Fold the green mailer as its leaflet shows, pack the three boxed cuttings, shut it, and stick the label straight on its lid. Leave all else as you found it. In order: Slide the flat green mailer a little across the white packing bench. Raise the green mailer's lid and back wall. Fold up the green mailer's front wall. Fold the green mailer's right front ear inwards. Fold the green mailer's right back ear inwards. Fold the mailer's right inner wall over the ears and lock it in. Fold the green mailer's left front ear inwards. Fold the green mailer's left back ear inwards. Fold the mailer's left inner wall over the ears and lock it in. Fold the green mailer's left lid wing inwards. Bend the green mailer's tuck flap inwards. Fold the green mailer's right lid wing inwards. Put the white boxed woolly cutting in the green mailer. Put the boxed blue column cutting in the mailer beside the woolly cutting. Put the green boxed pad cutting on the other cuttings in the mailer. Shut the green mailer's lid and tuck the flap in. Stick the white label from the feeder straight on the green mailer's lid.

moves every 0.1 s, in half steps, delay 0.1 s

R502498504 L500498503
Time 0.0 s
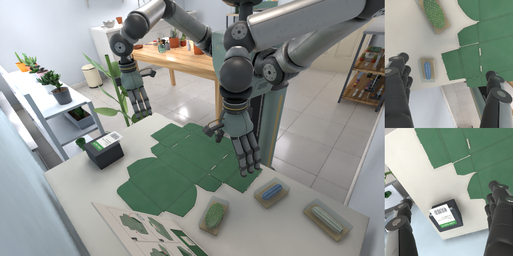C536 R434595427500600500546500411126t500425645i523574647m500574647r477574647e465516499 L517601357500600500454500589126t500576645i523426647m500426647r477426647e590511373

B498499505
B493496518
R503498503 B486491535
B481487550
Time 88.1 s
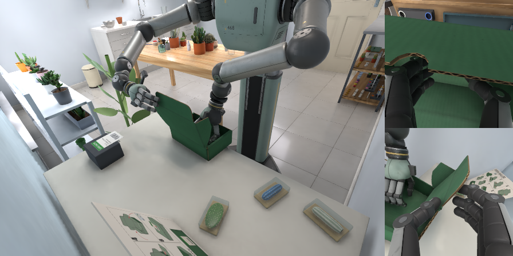C536 R455593422574521436458441431017t500478643i523520645m500512644r477514644e431547539 L499641423465592483568512427050t500535645i523467647m500466646r477467646e569542386

R511490508457500565500t500514495m500497500r500497500e492456542
R513490507454500569500i500490499
R514492506453500574500t500510497m500500501r500500501
R515494508452500577500t500507498i500494499m500502501r500502501 Li500499500
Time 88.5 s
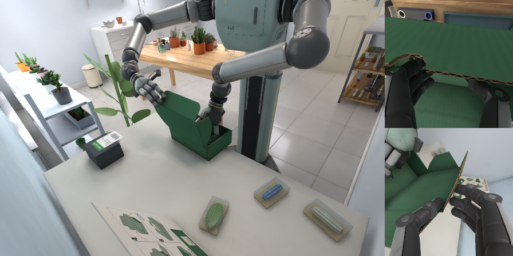C536 R458591424560532427494411456009t500482643i523516645m500509643r477510643e429539548 L498641423465592482568512427050t500534645i523466647m500466646r477467646e569542386

R515500508452500572500t500502500i500496500m500503502r500503502 Lt500504501
R515506508455500566500t500499501i500497500m500504502r500504502e504498529
R514510506461500560500t500498501i500498500
R513512504469500550500t500496501m500503501r500503501 Li500501500
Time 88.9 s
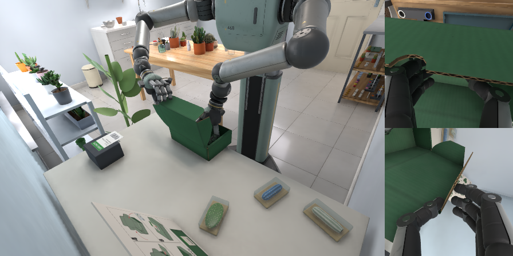C536 R460592426543532416541410487011t500483643i523517647m500512645r477513645e430537557 L498641423465592482568512427050t500535645i523466647m500466646r477467646e569542386

R508510503483500529500t500496501i500498499
R504508500t500495501
R502506499499500503500m500502500r500502500
Rt500495502i500497500
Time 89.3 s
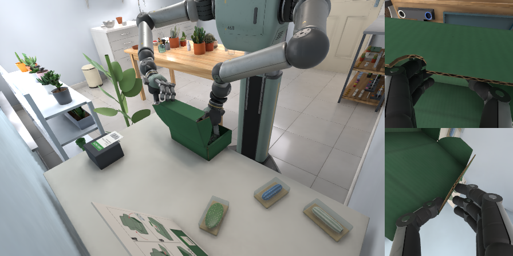C536 R461592427537530412557418496014t500482643i523519647m500514646r477515646e431538560 L498641423465592482567512427050t500535645i523466647m500466646r477467646e569542386

hold
R501506497 Li500502500
hold
R501504502504498495500t500497500i500499499
R496496509512496485500t500500499i500499500
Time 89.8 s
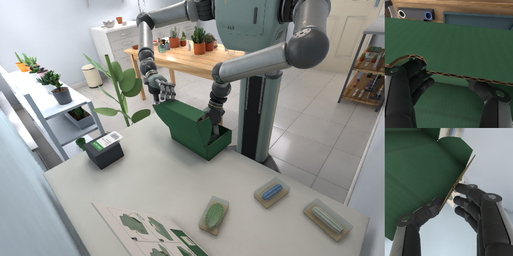C536 R461592427538529412557418497016t500482644i523519647m500515646r477517646e431538560 L498641423465592482567512427050t500535645i523466647m500466646r477467646e569542386

R492488520516496478500t500499500i500501500 Li500502500
R493482535514498479500m500501500r500501500
R493478544511498483500t500499500i500498499m500502500r500502500
R492476547512498485500t500498500i500499499m500502500r500502500 Li500503499
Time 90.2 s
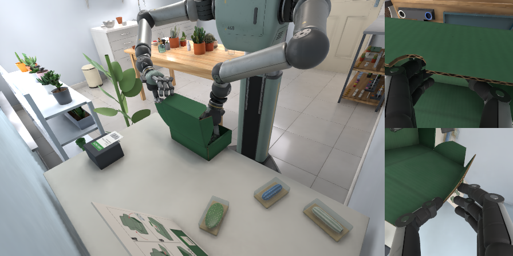C536 R460589432544532416545411489017t500481643i523523648m500516646r477517646e431536563 L498641423465592482567512427050t500535645i523466647m500466646r477467646e569542386

R493478539506494499500t500495500i500503499m500505500r500505500
R492478524494484532500t500490501i500508499m500510500r500509500 Li500503500
R489482513484474556500t500487501i500510499m500513500r500512500
R484490508481472564500t500489501i500509500m500512500r500511500
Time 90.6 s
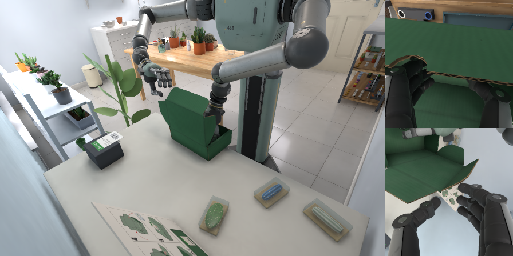C536 R458585440546537419556417494031t500475644i523526647m500523646r477524646e433532571 L498641423465592482567512427051t500535645i523468646m500466646r477467646e569542386

R479504504479472565500t500493501e497480495
R478520500480472566500
R483538498483474563500i500501500
R494558496484476556500
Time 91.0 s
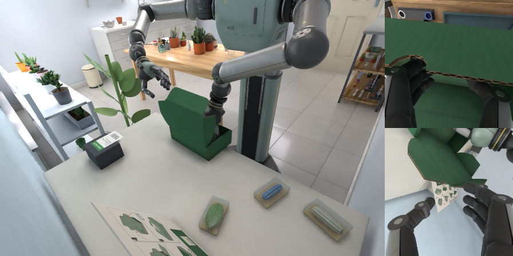C536 R453587441542547422587454519048t500466645i523533647m500533646r477533646e433528571 L498641423465592482567512427050t500535645i523468646m500466646r477467646e569542386

R505570497488488538500t500499500 Lt500503502i500501501
R520576494497508511500
R529576492503524492500
R531578491504530487500e497534477
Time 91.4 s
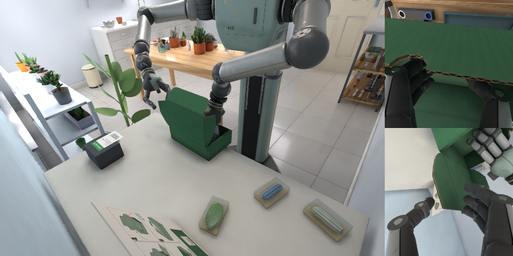C536 R455603440534550421594474524049t500466645i523533647m500533646r477533646e432532567 L498641423465592483567512427050t500535645i523468647m500466646r477467646e569542386

R525564492503524489500
R513532495 Lt500503501i500499500
Li500500499
Li500500499
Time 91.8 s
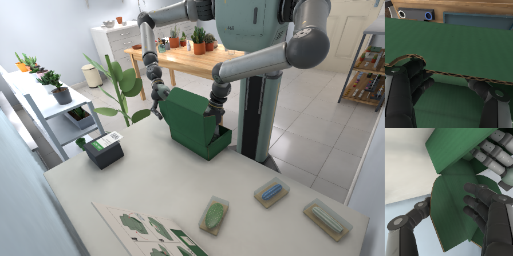C536 R459614439526550418594468511050t500466645i523533647m500533646r477533646e431538563 L498641423465592483567512427050t500534645i523467647m500466646r477467646e569542386

Li500501500
R510500506 Li500500501
R527506522
R541508531
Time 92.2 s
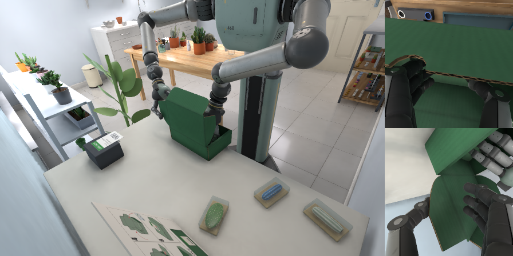C536 R460614440526550418594468511050t500466645i523533647m500533646r477533646e432538564 L498641423465592482567512427050t500534645i523468646m500466646r477467646e569542386

R543502527
R542496521
R539486511 Li500499500
R538474500t500505500
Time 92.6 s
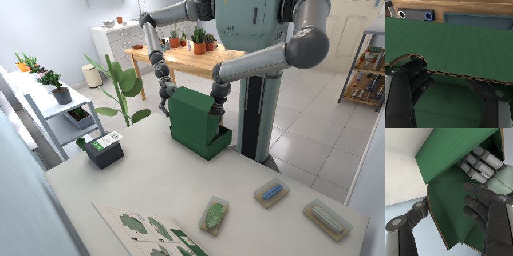C536 R468615446526550418594468510054t500461645i523533647m500533646r477533646e433539568 L498641423465592483567512427050t500535645i523468647m500466646r477467646e569542386

R538468487
R540474473t500507499
R544488459t500508499
R540496450t500509499e487510439 Li500499501
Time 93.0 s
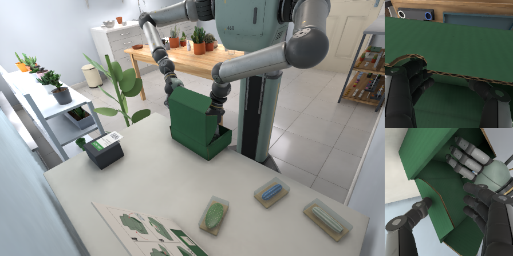C536 R475610443526550418594468510054t500461645i523533647m500533646r477533646e432539567 L498641423465592482567512427050t500535645i523467646m500466646r477467646e569542386

R524498442e488508434
R504500442t500507499e491506444
R490502449e494504454
R482500460t500501500e496500466
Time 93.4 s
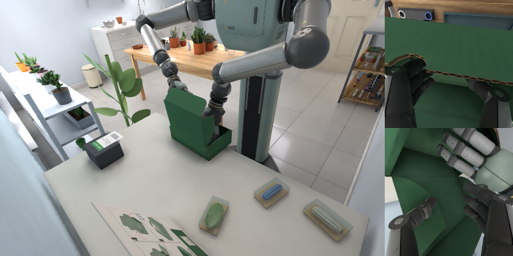C536 R479610431526550418594468510045t500470644i523533647m500533646r477533646e430541554 L498641423465592483567512427050t500534645i523467647m500466646r477467646e569542386

R483500471t500499500e499502476 Li500499500
R487500480t500497501e499500485 Lt500504500
R490502489t500495501e500500491
R498502496t500494501e500500496
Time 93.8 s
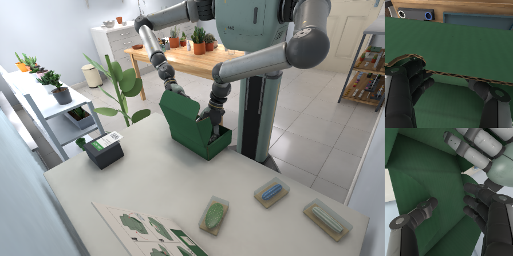C536 R475610426527550418594468511044t500472644i523533647m500533646r477533646e430541549 L498641423465592483567512427050t500534645i523467646m500466646r477467646e569542386

R507500505t500493501e500502504
R515498517t500492501e500498509 Lt500504502
R520500526t500492501
R520500530t500493501 Lt500504502i500499501
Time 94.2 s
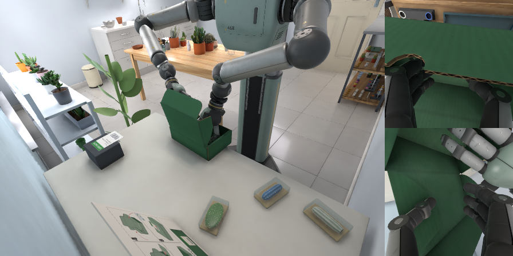C536 R477610428526550418594468511048t500467644i523533647m500533646r477533646e430540550 L498641423465592483567512427050t500534644i523467646m500466646r477467646e569542386

R517500538
R509498543t500496501
R496498545 Lt500504502i500499501
R483500545t500499500
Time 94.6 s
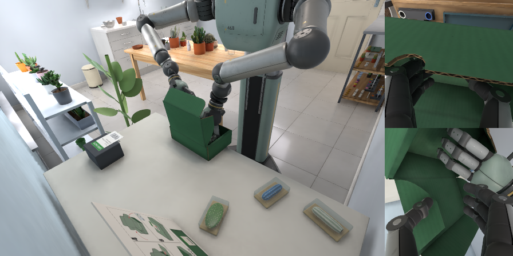C536 R480610437526550418594468510053t500462645i523533647m500533646r477533646e431540557 L498641423465592483567512427050t500534644i523467646m500466646r477467646e569542386

R472500541
R465500532t500502500
R461500520500500500500t500503500
R467502510
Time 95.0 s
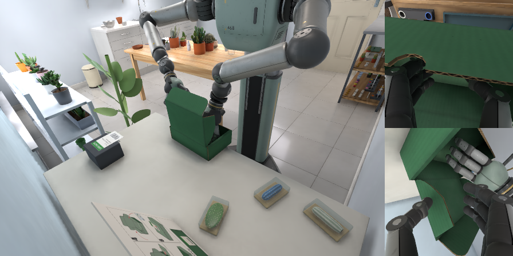C536 R473610445526550418594468511053t500463645i523533647m500533646r477533646e433538568 L498641423465592483567512427050t500534645i523467647m500466646r477467646e569542386

R485500501
hold
R502500499
hold
R490498516 L505514502
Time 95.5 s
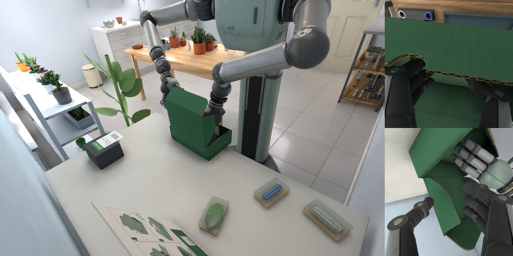C536 R469610446526550417594468510051t500464645i523533647m500533646r477533646e433537571 L498641423465592483567512427050t500534645i523467647m500466646r477467646e569542386

R467492553 L505506502
R446488561505494506500 L501498497
R438484528519480519500 L491492491503500501500
R434482494533470528500e477460456 L479490477i500501499
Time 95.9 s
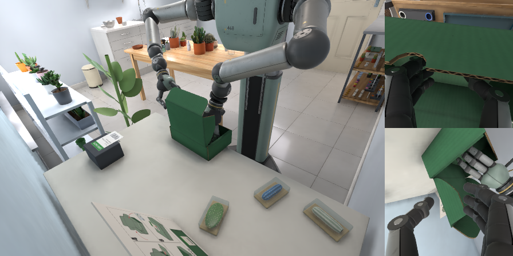C536 R462609455527552419594469511051t500464645i523533647m500533646r477533646e437534580 L498640423465592483567512427051t500535646i523466647m500466646r477467646e569542386

R431482479536466531500e463456420 L471494465t500499499
R431482479537466533500 L467500463t500498499
R433482483537466533500 L465500466e488492504
R446484487530474527500 L466498468t500498499
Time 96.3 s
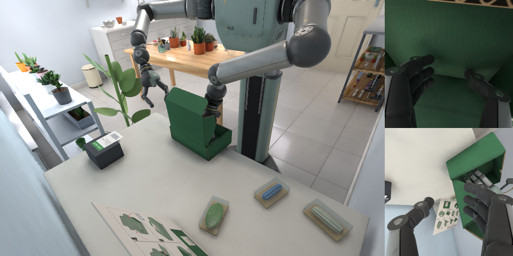C536 R447606453529575441595485528051t500464645i523533647m500533646r477533646e432526568 L492640417465592484567513427052t500536646i523467646m500466646r477467646e569540385

R474488493516486514500 L466496468
R495496498 L466498468
L465498466
R502498499501500502500 L468498469
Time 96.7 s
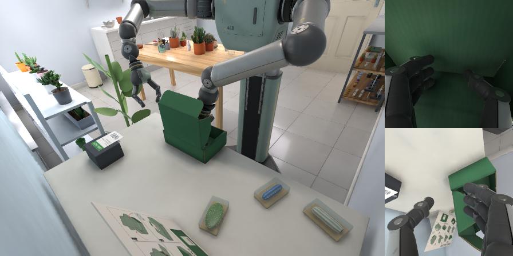C536 R439604452527586456592491538051t500464645i523533647m500533646r477533646e429520556 L484639409465592484567513427050t500534645i523467646m500466646r477467646e566539387

R504498498 L476498474
L486500485
L495500494
L502498499
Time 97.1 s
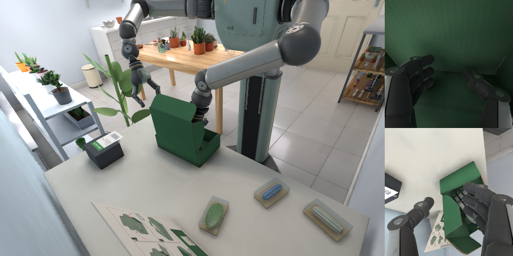C536 R439604452526586456592492538051t500464645i523533647m500533646r477533646e429520556 L478639404465592484567513427050t500534645i523467646m500466646r477467646e564539388

hold
hold
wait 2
L506500499
R505498502
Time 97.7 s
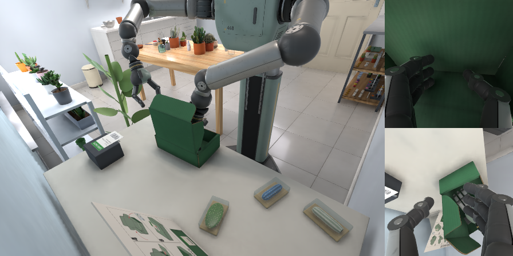C536 R439604452526586456592492538051t500464645i523533647m500533646r477533646e429520556 L478639403464592484567513427050t500534645i523467646m500466646r477467646e564539388

L504498500
hold
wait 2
R504498503 L505498502 B501500500
R508498507 L510498506 B504500500
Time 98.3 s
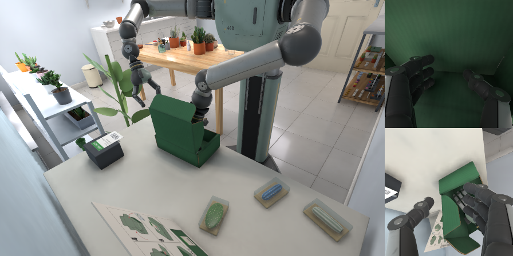C536 R440604452526586456592492538051t500464645i523533647m500533646r477533646e429520556 L478639403464592484567513427050t500534645i523467646m500466646r477467646e565539387

R514498511 L512500510 B507500500
R515500512 L515500512e500498500 B509500500
R517500516 L519500515e502498499 B512499500
R521498519 L521498519e504498498 B514499500
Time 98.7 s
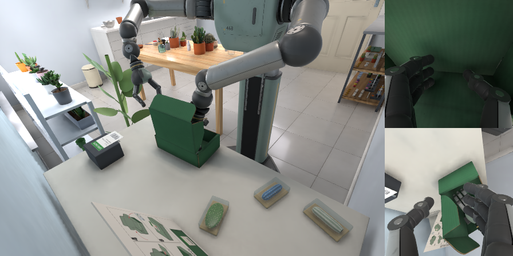C536 R440604452526586456592492538051t500464645i523533647m500533646r477533646e428520556 L478639403464592484567513427050t500534645i523467646m500466646r477467646e564539385

R522498520 L522498520 B514499500
R522498520 L522498520 B513500500
R521496519 L521498519 B512500500
R520496517 L517498516 B511500500
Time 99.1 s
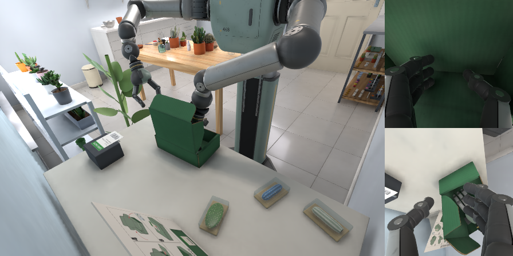C536 R440604452526586456592492538051t500464645i523533647m500533646r477533646e424521556 L478639403465592484567513427050t500534645i523467646m500466646r477467646e561539380

R515498512 L514498513 B508499500
R509500509 L509498509 B506499500
hold
hold
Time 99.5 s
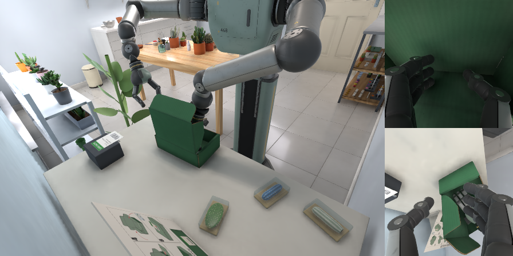C536 R440604452526586456592492538051t500464645i523533647m500533646r477533646e422521557 L478639403465592484567513427050t500534645i523467646m500466646r477467646e559539377

R504496500 L504498500
hold
hold
R502500499
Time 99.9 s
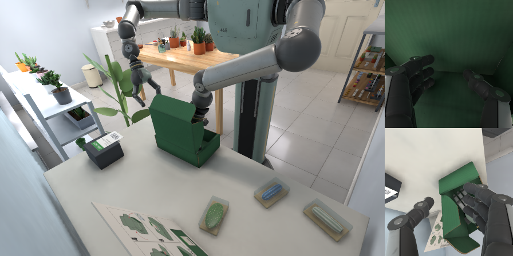C536 R440604452526586456592492538051t500464645i523533647m500533646r477533646e422521557 L478639403464592484567513427050t500534645i523467646m500466646r477467646e559539377

hold
hold
hold
R488498502510486511500 L511484512t500504500i500496500m500497500r500497500
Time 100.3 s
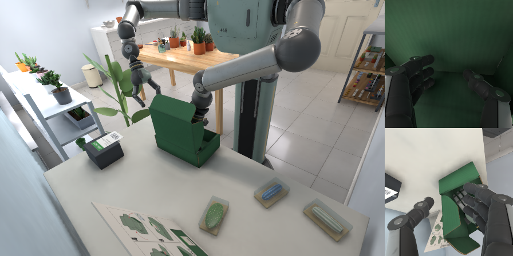C536 R440604452526586456592492538051t500464645i523533647m500533646r477533646e422521556 L478639403465592484567513427050t500534645i523467646m500466646r477467646e559539377

R474500502520472521500 L519470524t500507500i500493500m500494500r500493500
R477500498525464527500 L525456532t500510500i500490500m500491500r500490500
R483500498529460530500 L529446539t500512500i500489500m500489500r500489500
R487500497532458531500 L526438543t500512500i500489500m500488500r500489500
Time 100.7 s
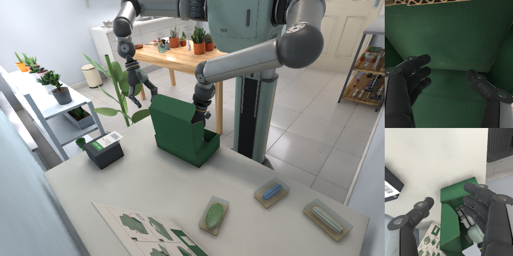C536 R435605452519595474583499556051t500464645i523533647m500533646r477533646e420517546 L482632409464592484567514427064t500541645i523459646m500460646r477459646e559537376

R488500499530460532500 L528438542t500513500i500489500m500488500r500489500e488462499
R491498500524468526500 L550444540t500512500i500488500m500488500r500488500e499462498
R496498500518478518500 L572454535t500512500i500488500m500489500r500488500e515468490
R501498502510488511500 L591464514t500511500i500488500m500489500r500489500
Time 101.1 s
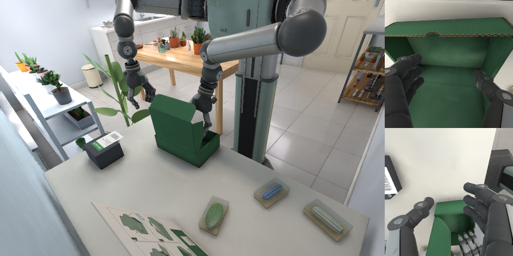C536 R431605452503600497565500576051t500464645i523533647m500533646r477533646e421509525 L491620418464592484567514427092t500555645i523445647m500445647r477445647e558529376

R503498501e503492485 L599474487t500511500i500489500m500489500r500489500
R503498501e503494492 L597484466499504498500t500512500i500491500m500491500r500491500
L592490452498506496500i500494500m500493500r500493500
L590494443499506494500m500497500
